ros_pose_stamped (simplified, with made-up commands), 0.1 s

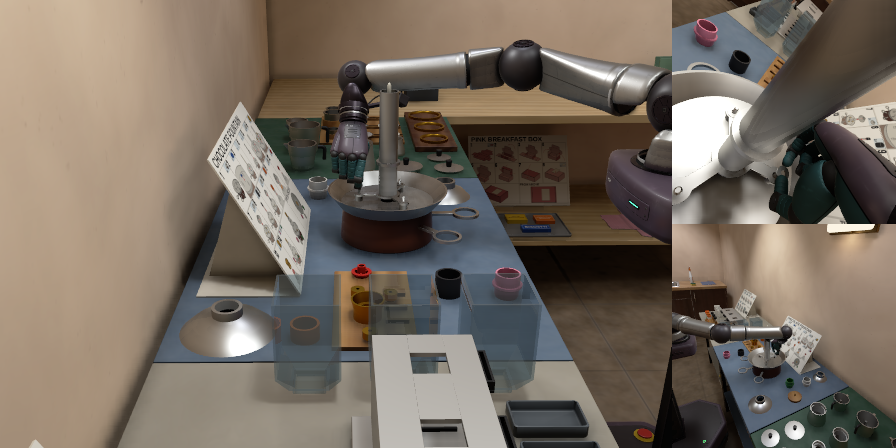R 604 -238 114, 1 -1 -100, 10 99 -1, 4, tips 18 32 107, 18 59 108, 7 43 68, -10 41 61, -22 40 55. Base. Camera 658 1208 642, 0 -92 -39, -100 1 -1
pose: {position: {x: 0.6040, y: -0.2381, z: 0.1141}, orientation: {x: 0.051, y: 0.999, z: -0.006, w: 0.003}}
gripper: {position: 0.0045}
thumb: {thumb_x: 0.0179, thumb_y: 0.0319, thumb_z: 0.1068}
index: {index_x: 0.0182, index_y: 0.0593, index_z: 0.1078}
middle: {middle_x: 0.0068, middle_y: 0.0435, middle_z: 0.0683}
ring: {ring_x: -0.0097, ring_y: 0.0407, ring_z: 0.0606}
little: {little_x: -0.0216, little_y: 0.0403, little_z: 0.0549}
base: {forward: 0.0000, left: 0.0000, turn_left: 0.000}

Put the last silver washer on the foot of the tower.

pose: {position: {x: 0.6027, y: -0.2378, z: 0.1126}, orientation: {x: 0.051, y: 0.999, z: -0.006, w: 0.003}}
gripper: {position: 0.0016}
thumb: {thumb_x: 0.0174, thumb_y: 0.0334, thumb_z: 0.1054}
index: {index_x: 0.0186, index_y: 0.0558, index_z: 0.1062}
middle: {middle_x: 0.0068, middle_y: 0.0435, middle_z: 0.0688}
ring: {ring_x: -0.0097, ring_y: 0.0408, ring_z: 0.0603}
little: {little_x: -0.0214, little_y: 0.0403, little_z: 0.0549}
base: {forward: -0.0001, left: -0.0002, turn_left: 0.000}
